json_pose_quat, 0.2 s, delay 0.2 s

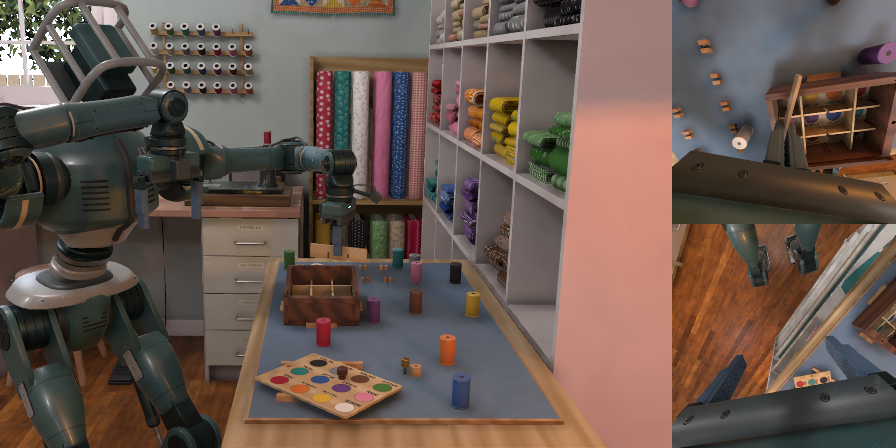R 350 -39 267, 0 0 -100, 0 100 0, 110. L 387 409 124, 0 0 -100, 36 -93 0, 3. Base. Camera 1464 -849 560, -64 74 -22, 75 66 1
{"right": {"position": [0.350, -0.039, 0.267], "rotation": [0.000, 0.000, 1.000, 0.000], "gripper": 0.110}, "left": {"position": [0.387, 0.409, 0.124], "rotation": [0.000, 0.983, 0.182, -0.002], "gripper": 0.003}, "base": [0.000, 0.000, 0.000]}

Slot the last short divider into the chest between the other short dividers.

{"right": {"position": [0.351, -0.039, 0.267]}, "left": {"position": [0.408, 0.342, 0.125], "rotation": [0.004, 0.947, 0.323, -0.003], "gripper": 0.000}}
